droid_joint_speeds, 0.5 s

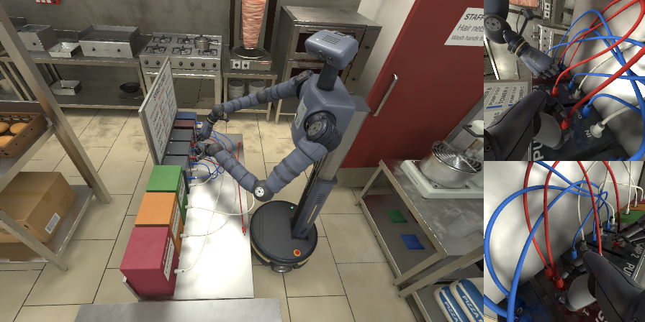R joints 45 34 -56 79 50 -51 -85, 661 -205 93, 72 -28 -63, -10 86 -50, 13, tips 15 27 124, 15 67 125, 6 43 74, -10 40 66, -22 40 60. L joints 36 18 -47 85 37 -44 -56, 634 21 119, 68 7 -73, -10 99 0, 11, tips 18 -30 124, 15 -68 126, 7 -43 65, -10 -42 57, -22 -41 52. Torso joints 833. Base. Camera 365 924 1002, 1 -72 -70, -100 -7 6

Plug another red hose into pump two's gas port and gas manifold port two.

[-0.05, 0.02, -0.01, 0.02, -0.03, 0.07, -0.01, 0.87, 0.000, 0.000, 0.000, 0.000, 0.000, 0.000, 0.000, 0.000, 0.000, 0.000, 0.000, 0.000, 0.000, 0.000, 0.000, -0.04, -0.01, 0.00, 0.02, -0.12, 0.03, 0.04, 0.88, -0.002, 0.000, 0.001, 0.000, 0.000, 0.000, -0.001, -0.001, 0.009, 0.000, 0.002, 0.011, 0.000, 0.003, 0.012, 0.000, 0.000, 0.000, 0.000]
